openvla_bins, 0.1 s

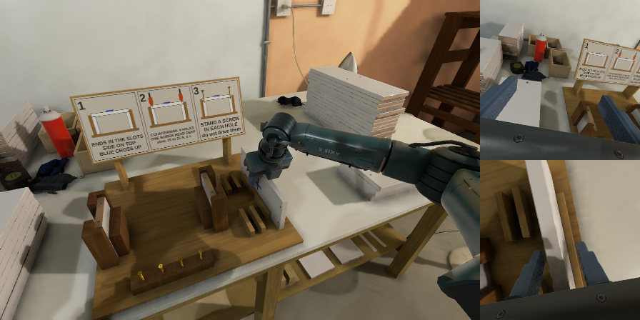R 58 58 673, -14 58 80, 93 -21 31, 45. L -434 29 250, -17 -30 94, 98 -13 14, 110. Base. Head -22 36. Camera 512, 0 -81 -58

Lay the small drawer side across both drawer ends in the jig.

128 129 129 128 128 128 103 128 128 128 128 128 128 255 128 128 128 128 128
